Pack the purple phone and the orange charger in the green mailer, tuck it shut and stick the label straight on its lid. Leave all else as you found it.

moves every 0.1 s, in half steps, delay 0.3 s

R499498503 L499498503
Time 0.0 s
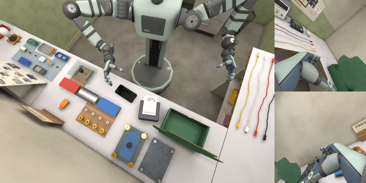C570 R464646329575503434434490425081t513490603i518589604m503590605r489590602e404611412 L612660337429498430434470569080t513510603i518411604m503411605r489410602e634600420

hold
Li501500500r500509501
Lm501500500r500536496
Li502500500m502500500r502553473
Lr502543457
Lr502520463
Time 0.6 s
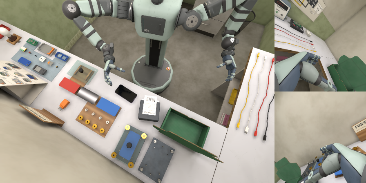C570 R464645329575503434434490425081t513490603i518589604m503590605r489590602e404611412 L612660337429498430434470569080t513510603i518411604m504411605r489424603e634600420

hold
Lr500501494
Lr500500496
Lr500499496
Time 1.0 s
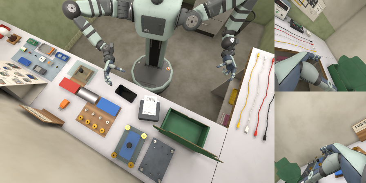C570 R464645329575503434434490425081t513490603i518589604m503590605r489590602e404611412 L612660337429498430434470569080t513511603i520411604m505411605r491467560e634600420

Ri501500500r500491501
Rm501500500r500464495
Ri502500500m502500500r502447473
Rr502457456
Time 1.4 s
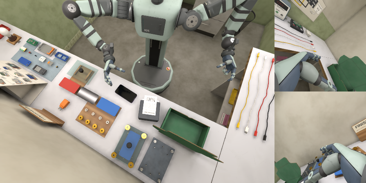C570 R464645329575503434434490425081t513490603i518589604m503590605r489590602e404611412 L612660337429498430434470569080t513511603i520411604m505411605r491467556e634600420

Rr502481464
Rr501496482
Rr500499494
Rr500500495
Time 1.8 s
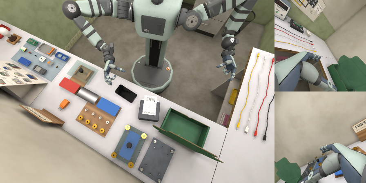C570 R464645329575503434434490425081t513490603i520589604m505590605r491533564e404611412 L612660337429498430434470569080t513511603i520411604m505411605r491466555e634600420

B499497502
Rr500501498 B498488508
B496476516
B494463524
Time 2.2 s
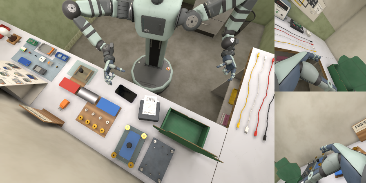C570 R464645329575503434435490425081t513489603i520589604m505590605r491533556e404611412 L612660337429498430434470568080t513511603i520411604m505411605r491466555e634600420

B492453530
B491445535
B491439539
B491436541
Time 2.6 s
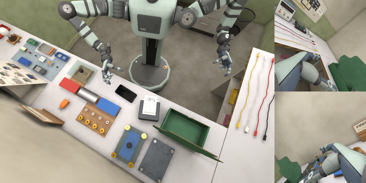C570 R458645331579503439440490421081t513489603i520589604m505590605r491534556e393611411 L606660349433498426429470564080t513511603i520411604m505411605r491466555e622600434

B490435543
B490437542
B491441539
B492446534
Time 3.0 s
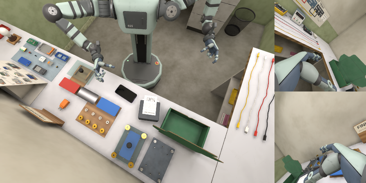C570 R447645335586503449449490414081t513489603i520589604m505590605r491534556e373611406 L592660371443498418422470555080t513511603i520411604m505411605r491466555e598600457

B493455529
B494466522
B496478515
B498489507
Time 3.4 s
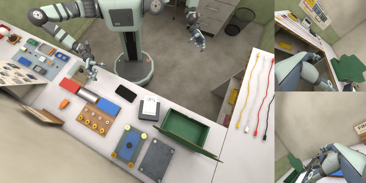C570 R438645338590503457458490410081t513489603i520589604m505590605r491534556e360611402 L579660387451498413417470547080t513511603i520411604m505411605r491466555e579600471

hold
hold
R501500502
hold
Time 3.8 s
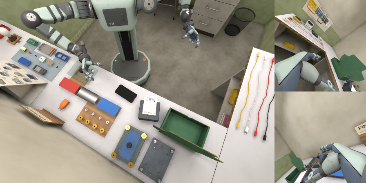C570 R435645338592503461461490408081t513489603i520589604m505590605r491534556e352611399 L573660392454498411415470544080t513511603i520411604m505411605r491466555e568600478

hold
hold
hold
hold
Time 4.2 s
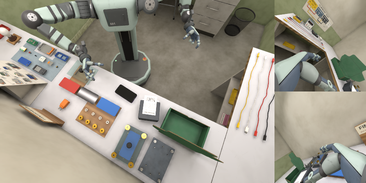C570 R435646338592503461461490408081t513489603i520589604m505590605r491534556e352611399 L574660392454498411415470544080t513511603i520411604m505411605r491466555e568600478

R493500499498498505500t500503501i500495501m500497500 L491498496500504496500
R485500497497496511500t500506501i500492501m500494500 L478498489501508488500
R472500489494494519500t500509501m500491500 L461496477502516481500
R463500485492490524500i500495500m500490500 L450496467503520476500
R460500482492488529500t500505500i500495500m500495500 L444496461503524471500
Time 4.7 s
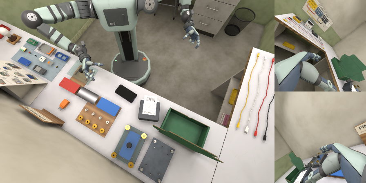C570 R434646338592505462462488408081t513491604i520586605m505588605r491534556e352610400 L573660391452499412416472546080t513511603i520411604m505411605r491466555e569600478

R460502482491488531500i500499500m501500500 L442496460502524470500
R458502483490490532500t500508501i500496501m500497500r500500499 L442494460502524470500
R458502483490490532500t500501500i500499500m500498500r501500500 L442494462503524471500e505494475
R460500482491488531500t500505500i500498500m500497500r500500499 L442494462503524471500e506494472
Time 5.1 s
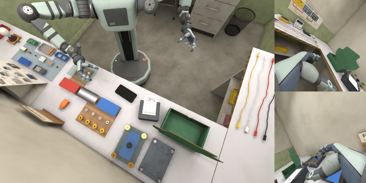C570 R427647334592520468473477407066t513500605i520578605m505578605r491534556e349604407 L562660384440511420420486558080t513511603i520411604m505411605r491466555e570600475

R460500482491488531500t500512500i500494500m500494500r500500498 L440494461503524471500e507496474
R460500482491488531500t500499500i500501500m500499500r500500501 L442494460502524470500e507498478
R460502482490488532500i500502500m500502500r500500501 L440494461502524470500e507498474
R460502482490488532500m500503500 L440494461503524471500e507498470
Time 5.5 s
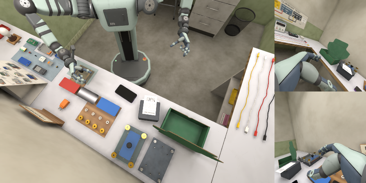C570 R419648330588539473487465407059t513505605i520576606m505576605r492534555e349599411 L549660376431526432430501571080t513511603i520411604m505411605r491466555e571599469

R462500483490488530500 L442494462503524471500e507500470
R462500483491488531500 L442494460502524470500e509502464
R461502484490488532500 L440494461502524470500e509502460
R461502484490488532500 L440494461503524471500e510506454
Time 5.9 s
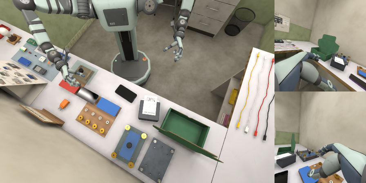C570 R410649326579557477505457410061t513503605i520576606m505576605r492534555e351596412 L536659368428543446446513583080t513511603i520411604m505411605r491466555e573599464

R463502485490490530500 L445494463502522474500e514518457
R474500489493492522500 L466494473502514481500e533568490
R484500495496496513500 L478496484501510488500e547622508
R491498500498496510500 L479494490499510489500e539622493
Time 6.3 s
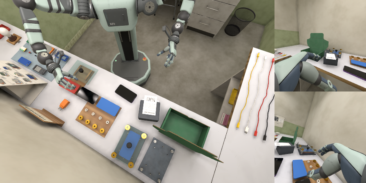C570 R402650323568571479521454414061t513503605i520577606m505576605r492534555e353594411 L525659360430558458462520590080t513511603i520411604m505411605r491466555e574600457

R492498497497496508500 L478498491501510488500e522580473
R489502497497496508500 L479500490502508490500e510550468
R487502496497498508500 L481500489503506492500e507548470
R487500496497496511500 L481498489502506490500
